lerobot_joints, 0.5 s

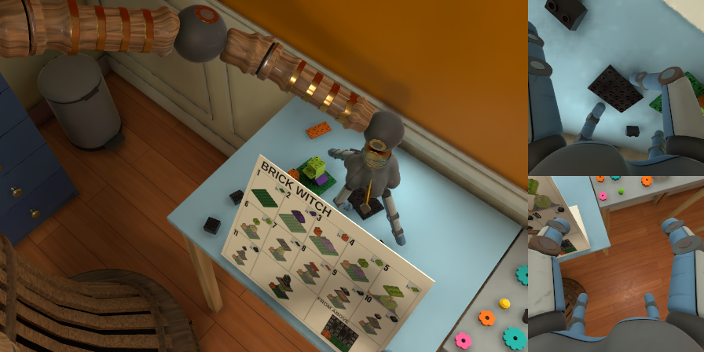R joints 26 16 0 122 19 -112 101, 645 -418 236, 49 9 -87, -36 -89 -29, 195, tips 0 -110 179, 109 0 179, 0 109 179, -109 0 179. L joints 15 68 -96 50 76 -71 56, 820 96 20, 0 0 -100, -96 -30 0, 71, tips 0 46 178, 144 0 159, 0 -44 177, -143 0 160. Torso joints 424. Base. Camera 460 -470 1198, 10 50 -86, 97 -22 -2
{"right_j1.pos": 25.6, "right_j2.pos": 16.0, "right_j3.pos": -0.1, "right_j4.pos": 122.4, "right_j5.pos": 18.6, "right_j6.pos": -112.4, "right_j7.pos": 101.2, "right_grip.pos": 100, "right_thumb_x.pos": 0.0, "right_thumb_y.pos": -109.6, "right_thumb_z.pos": 178.9, "right_index_x.pos": 109.4, "right_index_y.pos": 0.0, "right_index_z.pos": 179.0, "right_middle_x.pos": 0.0, "right_middle_y.pos": 109.4, "right_middle_z.pos": 179.0, "right_ring_x.pos": -109.4, "right_ring_y.pos": 0.0, "right_ring_z.pos": 179.0, "left_j1.pos": 15.1, "left_j2.pos": 67.6, "left_j3.pos": -96.1, "left_j4.pos": 50.3, "left_j5.pos": 75.9, "left_j6.pos": -71.3, "left_j7.pos": 55.9, "left_grip.pos": 36, "left_thumb_x.pos": 0.0, "left_thumb_y.pos": 46.1, "left_thumb_z.pos": 177.9, "left_index_x.pos": 144.1, "left_index_y.pos": 0.1, "left_index_z.pos": 159.4, "left_middle_x.pos": 0.4, "left_middle_y.pos": -44.5, "left_middle_z.pos": 177.1, "left_ring_x.pos": -142.9, "left_ring_y.pos": 0.0, "left_ring_z.pos": 160.4, "t1.pos": 424.4, "forward.pos": 0.0, "left.pos": 0.0, "turn_left.pos": 0.0}

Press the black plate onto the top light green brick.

{"right_j1.pos": 25.6, "right_j2.pos": 16.0, "right_j3.pos": -0.1, "right_j4.pos": 122.4, "right_j5.pos": 18.6, "right_j6.pos": -112.4, "right_j7.pos": 101.2, "right_grip.pos": 100, "right_thumb_x.pos": 0.0, "right_thumb_y.pos": -109.6, "right_thumb_z.pos": 178.9, "right_index_x.pos": 109.4, "right_index_y.pos": 0.0, "right_index_z.pos": 179.0, "right_middle_x.pos": 0.0, "right_middle_y.pos": 109.4, "right_middle_z.pos": 179.0, "right_ring_x.pos": -109.4, "right_ring_y.pos": 0.0, "right_ring_z.pos": 179.0, "left_j1.pos": 14.4, "left_j2.pos": 66.9, "left_j3.pos": -95.8, "left_j4.pos": 48.9, "left_j5.pos": 75.6, "left_j6.pos": -70.7, "left_j7.pos": 55.2, "left_grip.pos": 27, "left_thumb_x.pos": 0.0, "left_thumb_y.pos": 36.4, "left_thumb_z.pos": 166.4, "left_index_x.pos": 146.3, "left_index_y.pos": 0.2, "left_index_z.pos": 157.3, "left_middle_x.pos": 0.4, "left_middle_y.pos": -34.2, "left_middle_z.pos": 164.2, "left_ring_x.pos": -145.8, "left_ring_y.pos": 0.0, "left_ring_z.pos": 157.6, "t1.pos": 424.4, "forward.pos": 0.1, "left.pos": -0.1, "turn_left.pos": 0.0}
